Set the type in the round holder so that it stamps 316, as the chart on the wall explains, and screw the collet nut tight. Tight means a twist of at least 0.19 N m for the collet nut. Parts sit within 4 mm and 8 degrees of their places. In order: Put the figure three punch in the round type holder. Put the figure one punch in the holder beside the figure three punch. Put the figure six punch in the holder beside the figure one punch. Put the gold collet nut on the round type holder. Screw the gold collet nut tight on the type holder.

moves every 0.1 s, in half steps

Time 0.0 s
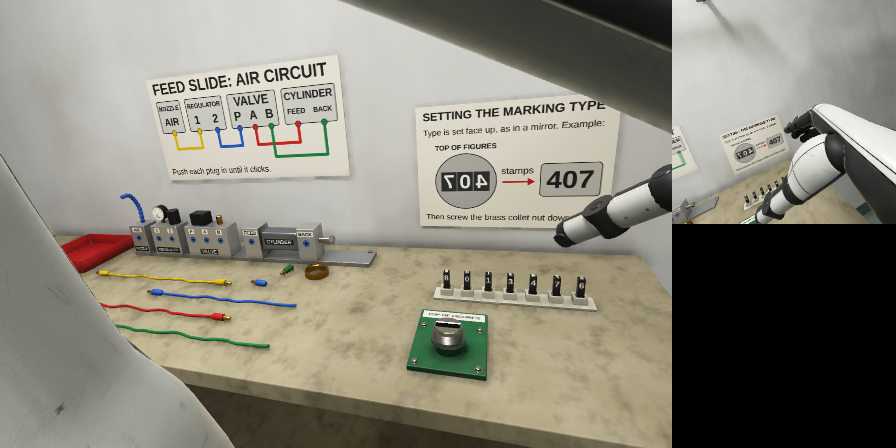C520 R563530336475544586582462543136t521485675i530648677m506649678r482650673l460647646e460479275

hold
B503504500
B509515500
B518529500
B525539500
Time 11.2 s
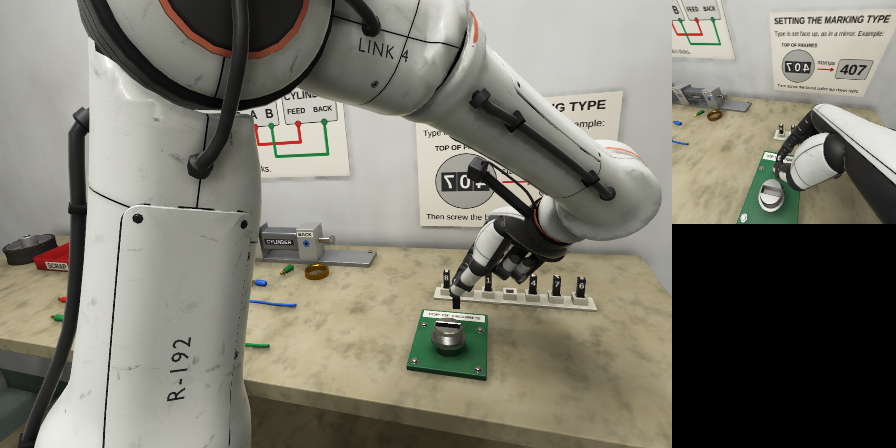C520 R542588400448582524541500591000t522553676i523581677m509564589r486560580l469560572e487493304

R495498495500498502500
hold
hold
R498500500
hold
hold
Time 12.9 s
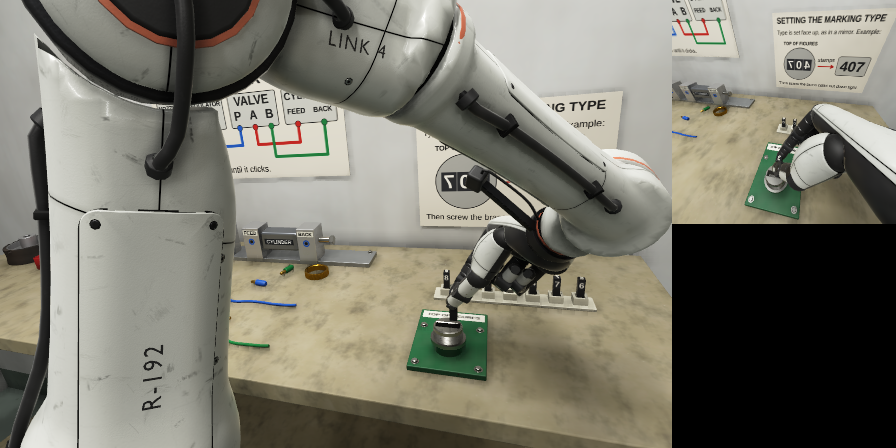C520 R539589392448582524541500591000t522553676i523581677m509564589r486561579l469560572e483492301

R498506489
R501506494
R503510496
R500512498
hold
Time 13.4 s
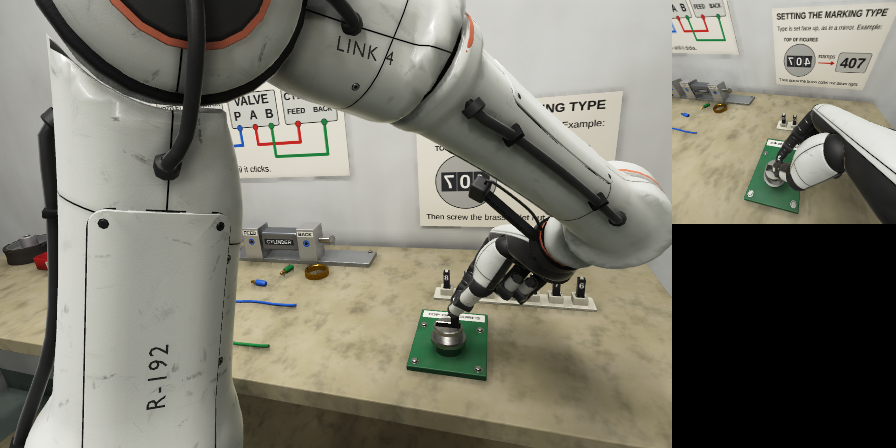C520 R540592391448582523540500591000t522553676i523581677m509564589r486561579l469560572e484492301

R498500500
hold
hold
R500506500
R502514498
R502516498
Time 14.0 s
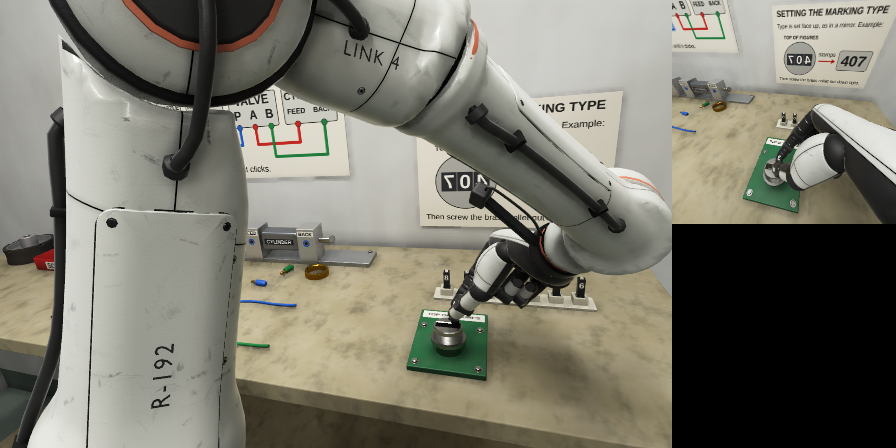C520 R540594391448582523540500592000t522553676i523581678m509564589r486561579l469560572e485492302

R502514498
R500512498
R500508498t502512496i501489496
R500504498500500498500t500504499i500496499
Rt500499500i500501500
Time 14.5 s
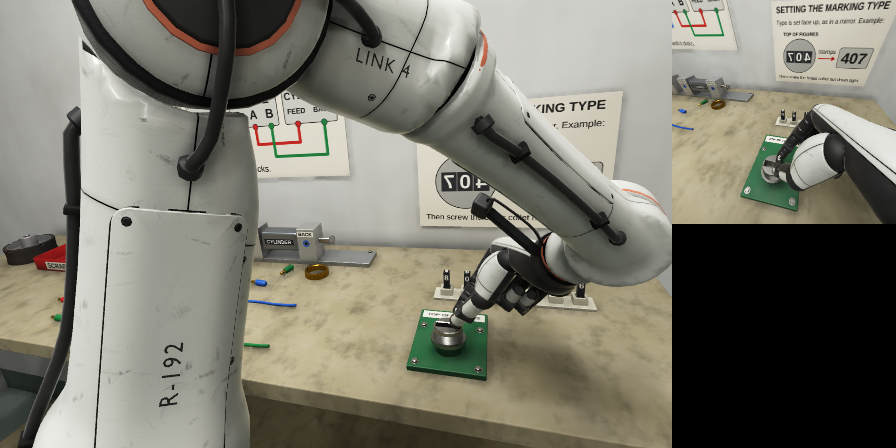C520 R540597391448582523540500592000t522552676i523581678m509564589r486561579l469560572e487493302

Rt500499500
Rt500498500i500502500
Rt500498500i500502500
Rt500496500i500504500
R498498500m500500501r500500501l500500501
Rt499497500i499503500m500500503r500499502l500499502
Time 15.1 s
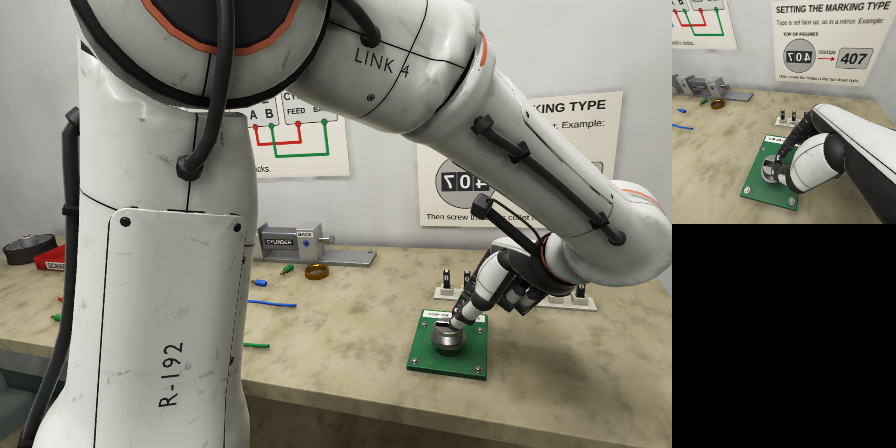C520 R540597391448582523540500591006t522548676i523586678m509564589r486561579l468560572e487493302

Rt499498500m500498510r500497509l501497507
Rt499498500i499501500m500499506r500498506l502495507
Rm499499509r500496506l501498507
Rm499500508r500498505
Rl500501504
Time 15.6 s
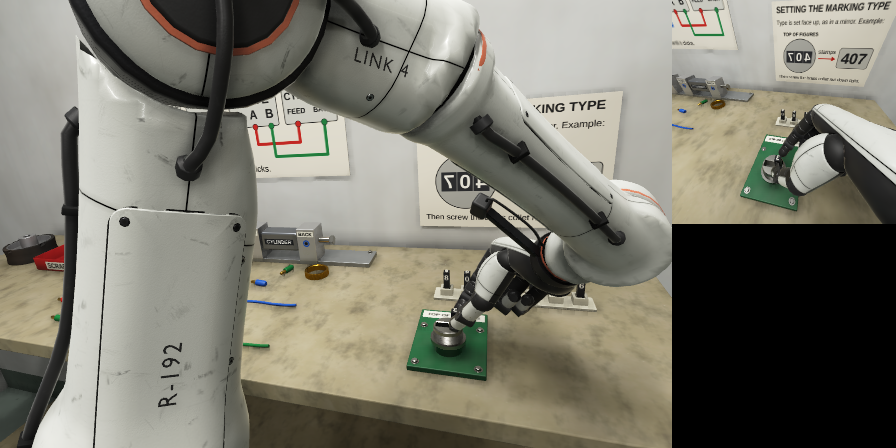C520 R540597391448582523540500591008t521545676i522588678m509562601r486556589l469556581e487493302

Rr500500503
R500496500t500497500i499503500m500500502r500501502
R498482500r500501502l501499501
R500466500
R505456509
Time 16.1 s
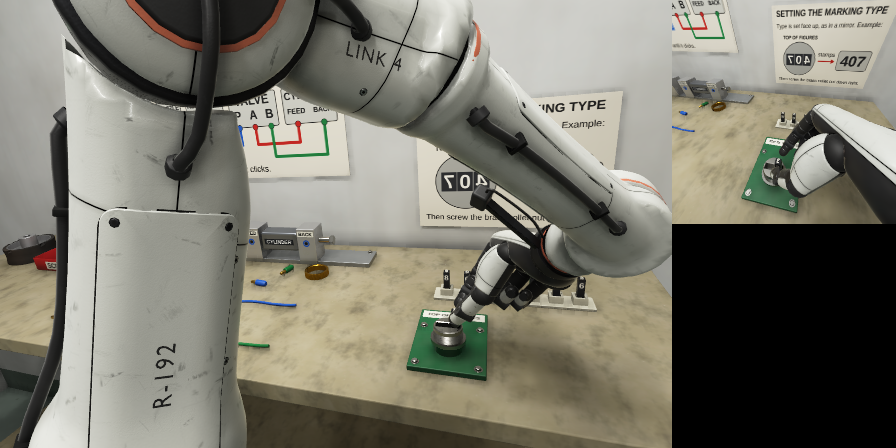C520 R540593391448582523540500591012t521542676i522590678m509562606r486557593l470555584e485492301

R514456523
R530476548
R546500573
R555516589498500502500
R559516592
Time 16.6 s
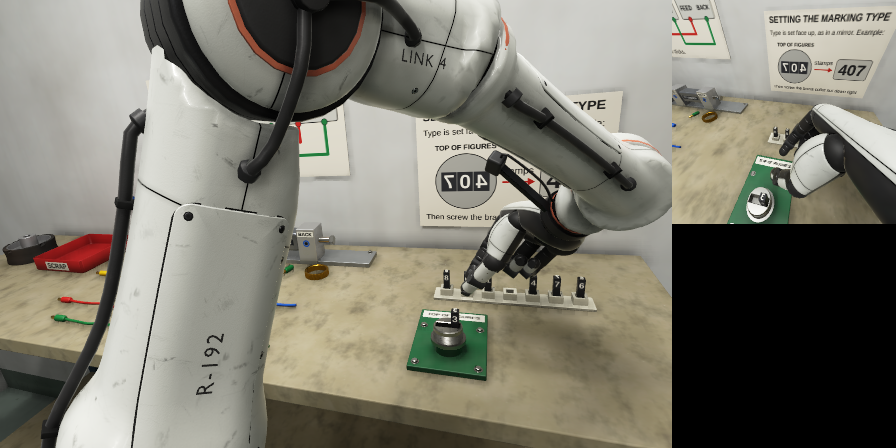C520 R550589406447582522540501592013t521542676i522590678m509562606r486557593l470555584e495496309

R556518587
R556520587
R549524578
R541524566
R528518546
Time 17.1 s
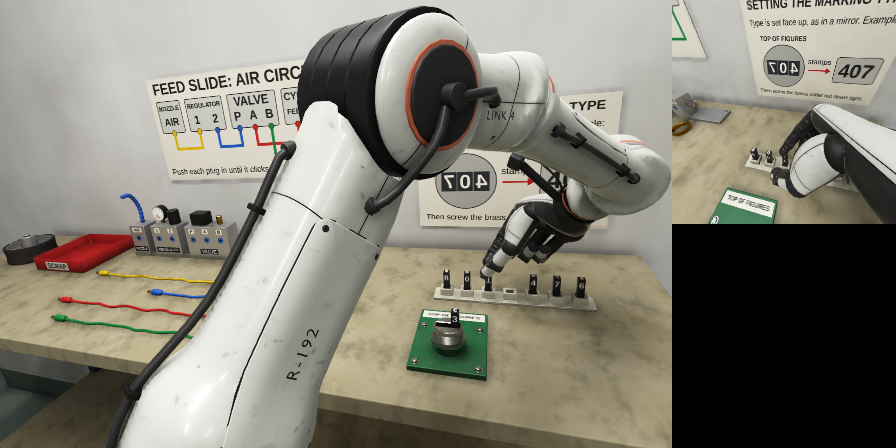C520 R564595427447582520539503592013t521542676i522590678m509562606r486557593l470555584e511509324

R515510527
R506504511
hold
hold
hold
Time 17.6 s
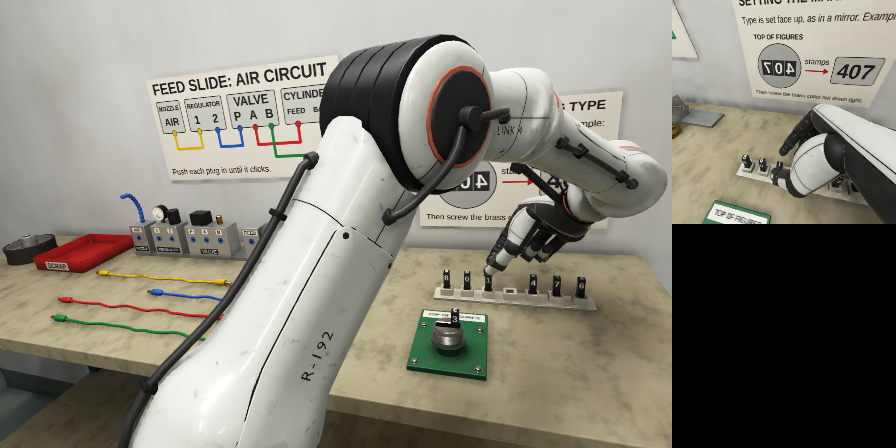C520 R567596431448582522540501592013t521542676i522590678m509562606r486557593l470555584e513512326

R498508502
R499518504t500502500i500498500
R497524504t500503500m500500499
R498520500t501508498i501493498m500500497r500501498l500501498
R498518498t500501500i500499500m500499500r500500501l500501500
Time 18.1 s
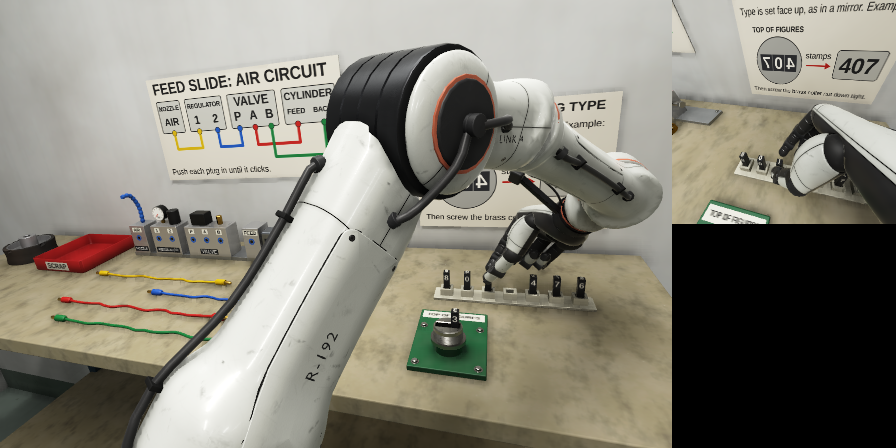C520 R567601432448582522540501592008t521546676i522587677m509562604r486557593l470555584e514513328

R500514498t501505499i501495499m500500499r500500499l500500499
Rt500509498i501491498m500500495r500500496l501500496
Rt500499500i500501500m500500501r500500501l500500501
Rt499494502i499506502l500500502
Rt500500501i500501500m500500503r499500502l500500502
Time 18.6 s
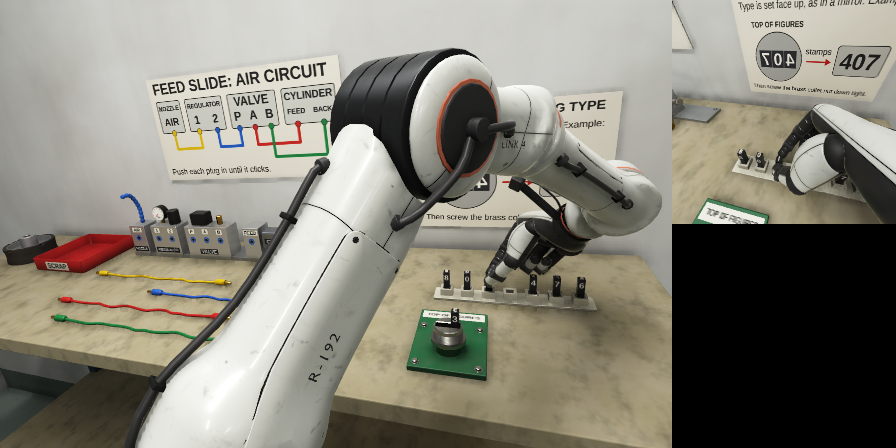C520 R567603432448582522540501591004t521548676i523585677m509561604r486557593l470556584e515514328

Rt501510497i501490497m500500496r499501496l501501497
Rt502517495i503483495r500500496
Rt500498501i499504502m500500502r500500502l500499502
Rt500501500i500502500m500500503r500500502l500499502
Rt500508498i500495498m500500498r500501498l500500498
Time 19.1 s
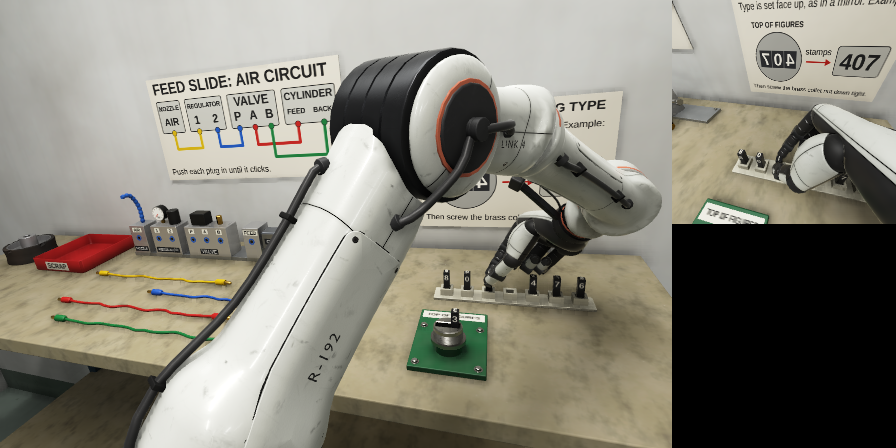C520 R567603432448582522540501591000t522551676i523583677m509561603r486557592l470556583e515514328

Rt501516495i502486495r500500496l501501496
Rm500500495r500500496l501501496
Rm500500496r500500496l501501497
Rm500500496r500501496l501501497
Rm500500496r500501496l500501497
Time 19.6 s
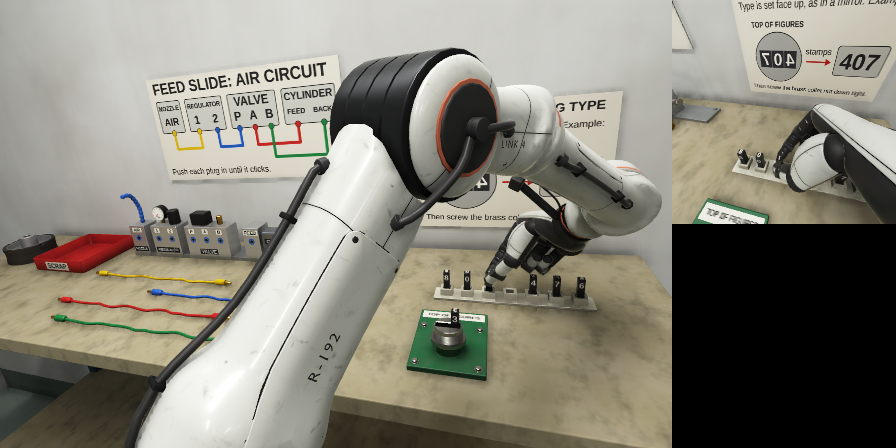C520 R567603432448582522540501591000t522554675i523581676m509562597r486558586l470557578e515514328

Rm500500496r500501496l500501497
Rm500500496r499501496l500501497
Rm500500496r499501497l500501497
Rm500501496r499501497
hold
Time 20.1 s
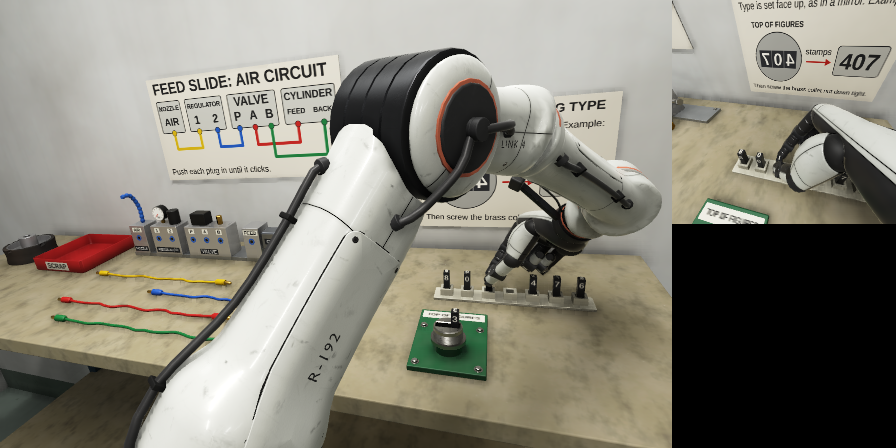C520 R567603432448582522540501591000t522554675i523581676m510562591r486559581l469559573e515514328

R496496497m500502498r500502499
hold
hold
hold
R498482498
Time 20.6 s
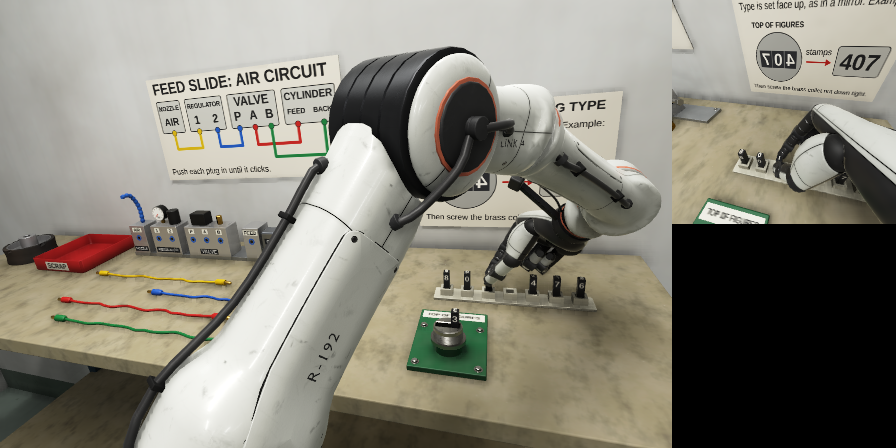C520 R567603432448582522540501591000t522554675i523581676m510564589r486560580l469559573e514514328

R498464498
R497446495
R492438490
R478442476
R463458457
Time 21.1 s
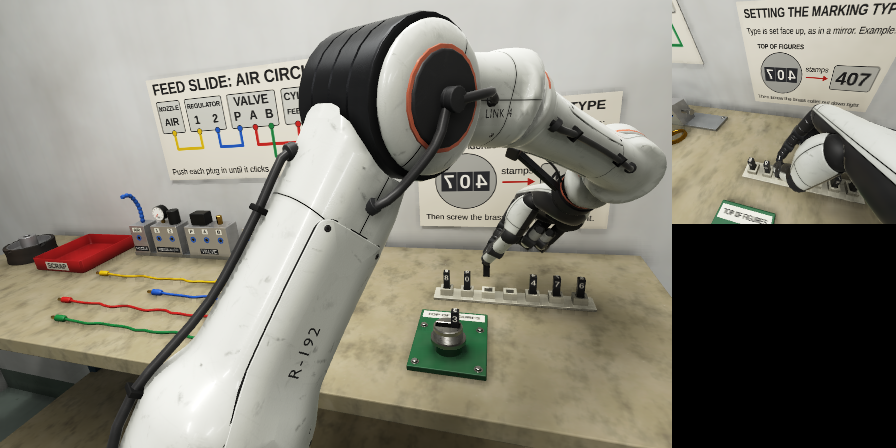C520 R564590428448582523541501591000t522554675i523581676m510564589r486561580l469559573e510509324

R446476438
R434492423
R428500416500498500500
R429500418
R436500426500498500500
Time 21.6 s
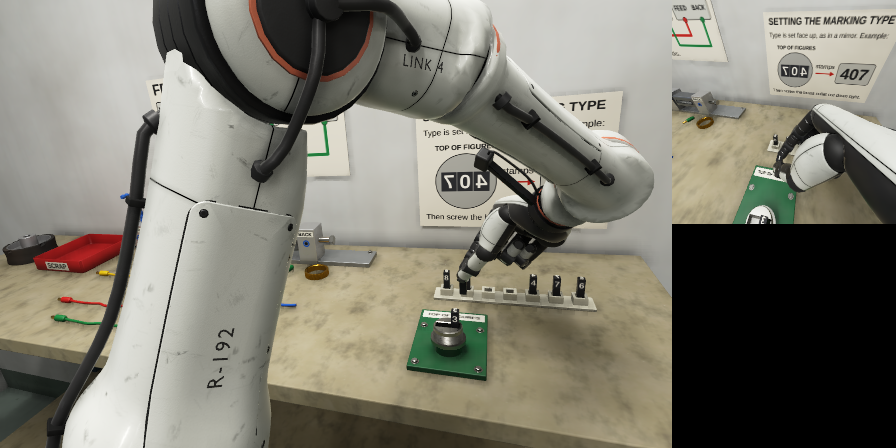C520 R546588409449583524541499591000t522554675i523581676m510564589r486561580l469559573e493496310

R446502438
R463502457
R476500473
R490500488
R497500495
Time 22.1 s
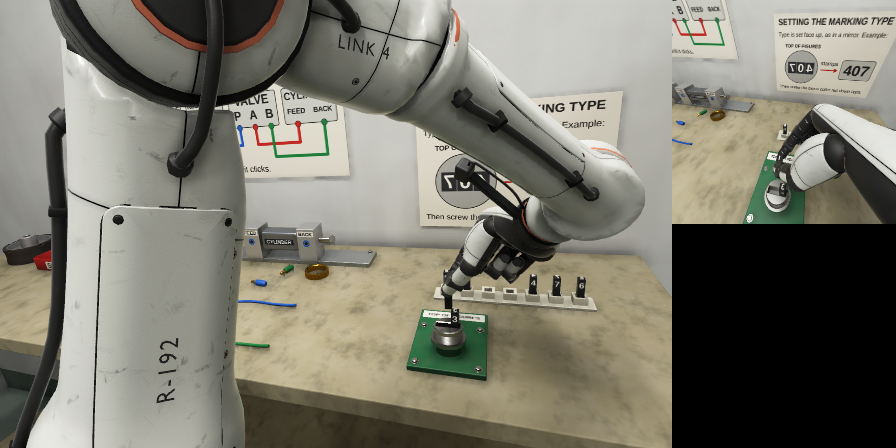C520 R539588400449583524541499591000t522554675i523581676m510564589r486561580l469559573e484492303

R498500498500498502500
hold
hold
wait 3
R500500500
hold
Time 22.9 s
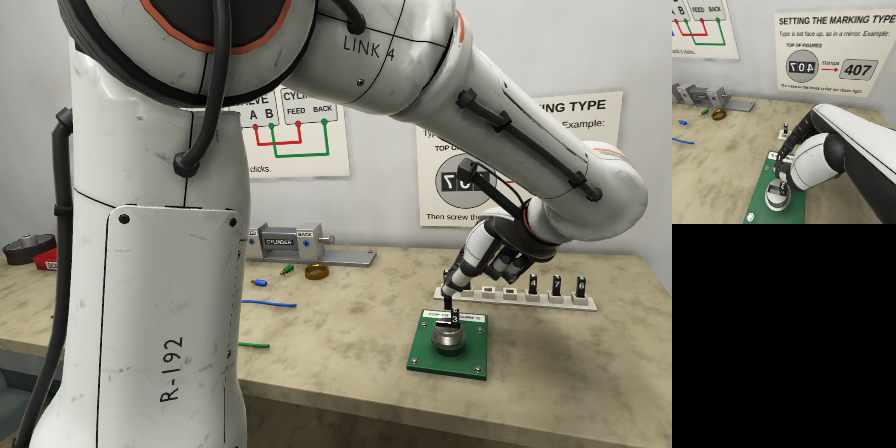C520 R539588400448582523540499592000t522554675i523581676m510564589r486561580l469559573e485493303

hold
hold
R494498489500500498500
R490498478
R487498469502502498500
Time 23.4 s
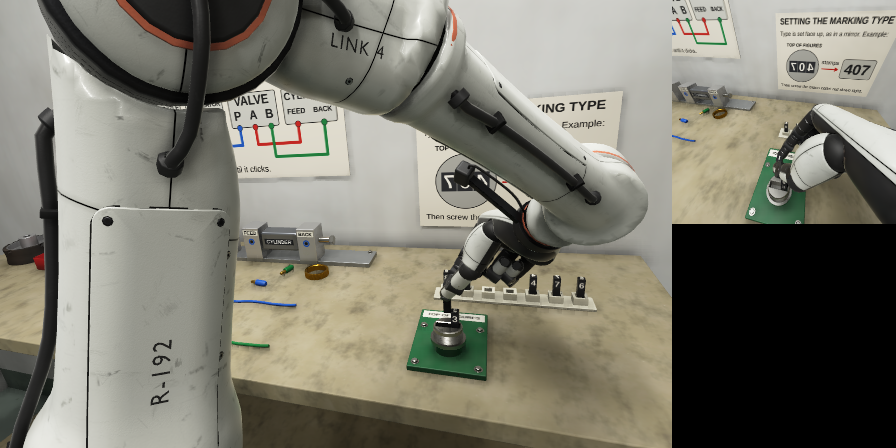C520 R538589397449583524541499591000t522554675i523581676m510564589r486561580l469559573e483492302

R488500467
R491502472
R495504481
R498506489
R499508496
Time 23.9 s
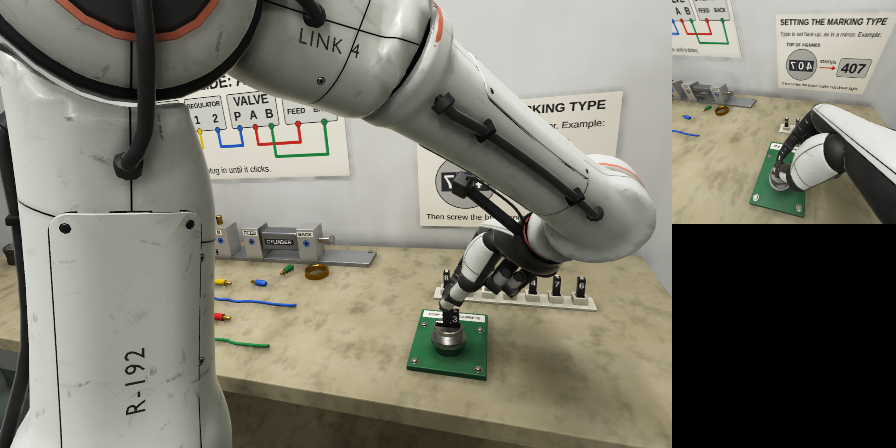C520 R536590392450583525541498591000t522554675i523581676m510564589r486561580l469559573e480491299

R500510498
R500512498
hold
hold
R500498500
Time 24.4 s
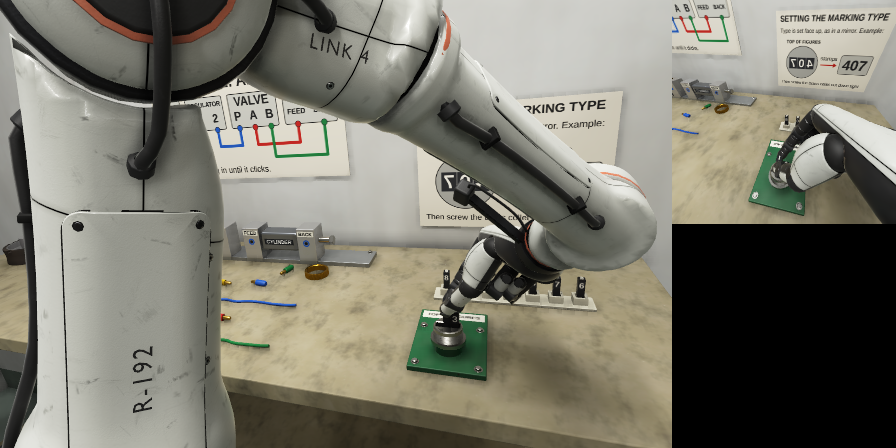C520 R537592392449583525541498591000t522554675i523581676m510564589r486561580l469559573e481491300

Rt503513496r500501499
R498500500
R500506500
R502512498
R503516496
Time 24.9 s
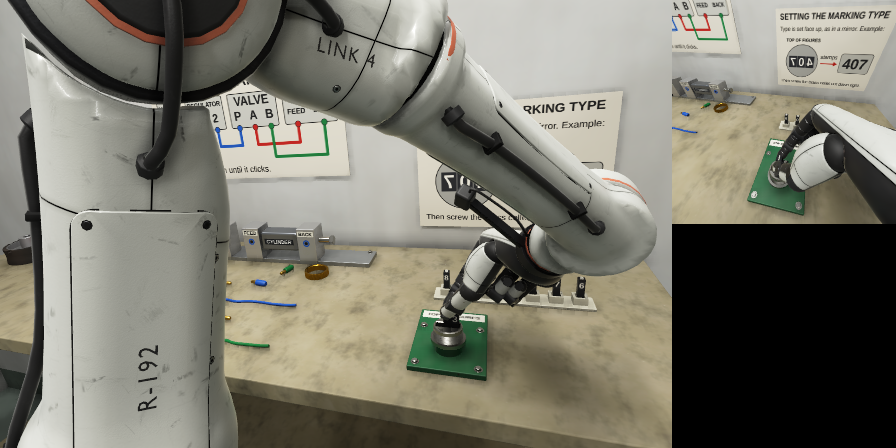C520 R537594392449583525541498591000t523554675i523582676m510564589r486561579l469559573e482492300

R503516496
R502512498
R500506500t501510497i501491497
R500502500t500503499i500497499
Rt500499500i500501500
Rt500499500i500501500
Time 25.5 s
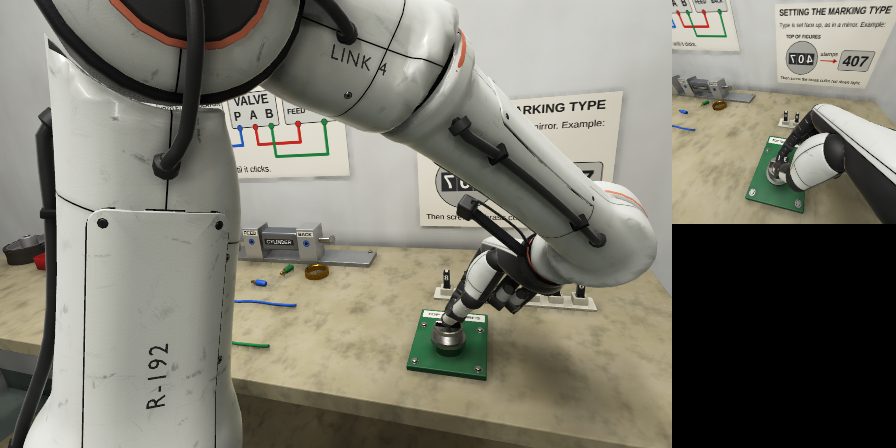C520 R537596392449583525541498591000t523552676i523583677m510564589r486561579l469559573e484492301

Rt500499500i500502500
Rt500499500
hold
hold
Ri500499500
R498496500t500498500i500501500
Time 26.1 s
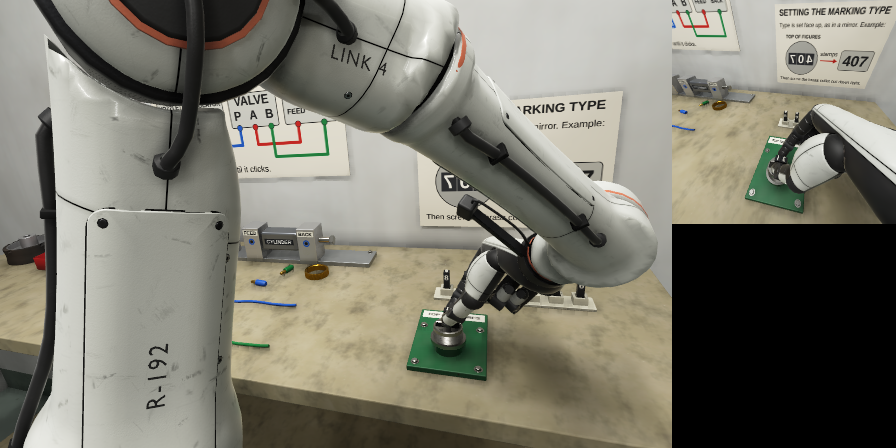C520 R537596392449583525541498591002t523551676i523584677m510564589r486561579l469559573e484492301

R498484498t500497500
R500468500
R509454504t499495500i499503500m500500503r500499502l501498503
R525456508t499495501i499504501m499498509r500497509l500499505
R555474522t499495501i499504501m499499506r500498506l501496506
